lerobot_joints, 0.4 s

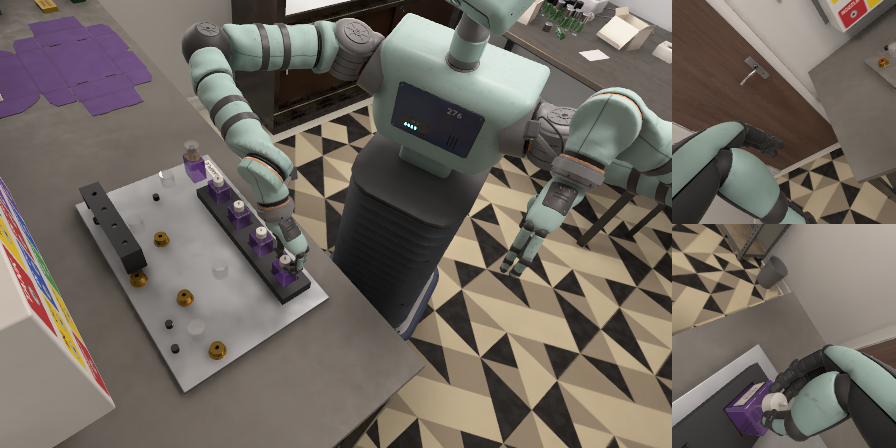R joints 94 64 -82 108 109 -58 1, 505 -113 90, 6 -17 -98, 24 96 -15, 14, tips 12 26 105, 20 52 105, 5 52 106. L joints 98 92 -45 134 128 -110 104, 413 227 311, 0 0 -100, -100 0 0, 81, tips 13 10 103, 18 -89 104, 3 -90 105. Torso joints 184. Base. Camera 905 119 784, -60 -22 -77, -49 86 14
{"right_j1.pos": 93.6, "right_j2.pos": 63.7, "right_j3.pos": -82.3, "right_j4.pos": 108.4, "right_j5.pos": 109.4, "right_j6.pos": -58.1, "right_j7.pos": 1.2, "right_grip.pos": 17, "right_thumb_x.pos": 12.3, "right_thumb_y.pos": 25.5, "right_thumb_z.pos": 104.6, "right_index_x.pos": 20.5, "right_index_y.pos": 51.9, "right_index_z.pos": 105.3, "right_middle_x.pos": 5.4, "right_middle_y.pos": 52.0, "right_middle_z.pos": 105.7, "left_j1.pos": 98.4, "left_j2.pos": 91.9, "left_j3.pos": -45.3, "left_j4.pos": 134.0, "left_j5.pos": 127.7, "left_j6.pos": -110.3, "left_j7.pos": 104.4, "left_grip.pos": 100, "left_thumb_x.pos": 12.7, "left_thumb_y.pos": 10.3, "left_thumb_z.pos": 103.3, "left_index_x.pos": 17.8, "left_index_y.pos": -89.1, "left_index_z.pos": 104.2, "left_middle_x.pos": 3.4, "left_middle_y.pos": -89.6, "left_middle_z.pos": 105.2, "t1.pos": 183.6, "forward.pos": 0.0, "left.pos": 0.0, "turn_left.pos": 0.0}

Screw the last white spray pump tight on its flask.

{"right_j1.pos": 102.4, "right_j2.pos": 60.6, "right_j3.pos": -91.6, "right_j4.pos": 116.8, "right_j5.pos": 85.0, "right_j6.pos": -71.6, "right_j7.pos": 80.5, "right_grip.pos": 1, "right_thumb_x.pos": 13.6, "right_thumb_y.pos": 39.1, "right_thumb_z.pos": 100.6, "right_index_x.pos": 19.2, "right_index_y.pos": 45.7, "right_index_z.pos": 103.4, "right_middle_x.pos": 5.1, "right_middle_y.pos": 45.5, "right_middle_z.pos": 103.3, "left_j1.pos": 98.4, "left_j2.pos": 91.9, "left_j3.pos": -45.3, "left_j4.pos": 134.0, "left_j5.pos": 127.7, "left_j6.pos": -110.3, "left_j7.pos": 104.4, "left_grip.pos": 100, "left_thumb_x.pos": 12.7, "left_thumb_y.pos": 10.3, "left_thumb_z.pos": 103.3, "left_index_x.pos": 17.8, "left_index_y.pos": -89.1, "left_index_z.pos": 104.2, "left_middle_x.pos": 3.4, "left_middle_y.pos": -89.6, "left_middle_z.pos": 105.2, "t1.pos": 183.6, "forward.pos": 0.2, "left.pos": 0.1, "turn_left.pos": 0.0}
